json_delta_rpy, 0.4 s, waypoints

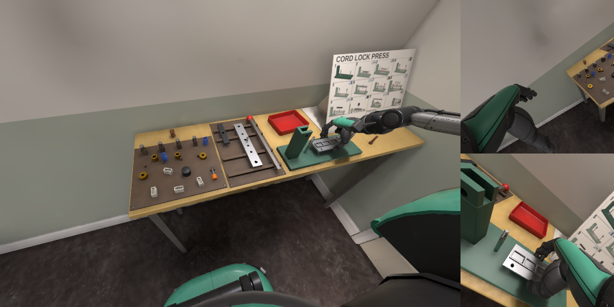R 434 -535 43, 1 0 -100, 100 -3 0, 46, tips 14 16 124, 23 76 125, 6 77 125, -10 42 56, -22 41 51. L 351 349 370, 0 0 -100, -100 0 0, 96, tips 15 12 123, 21 -106 124, 4 -106 125, -13 -107 122, -28 -104 102. Base. Head -18 42. Camera 144 -26 480, 60 -23 -77, -31 -95 5

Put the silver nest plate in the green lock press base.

{"right": {"position": {"x": 1.3, "y": -0.9, "z": -7.5}, "rotation": {"roll": -1.1, "pitch": 0.9, "yaw": -0.4}, "grip": 0.33, "thumb": {"thumb_x": 2.7, "thumb_y": 29.3, "thumb_z": -6.9}, "index": {"index_x": -0.8, "index_y": -16.1, "index_z": -2.9}, "middle": {"middle_x": -0.3, "middle_y": -14.1, "middle_z": -4.0}, "ring": {"ring_x": -0.1, "ring_y": 0.2, "ring_z": -0.1}, "little": {"little_x": 0.5, "little_y": -0.4, "little_z": 0.3}}, "left": {"position": {"x": -0.1, "y": 0.2, "z": 0.0}}, "base": {"forward": 0.2, "left": 0.0, "turn_left": 0.0}}
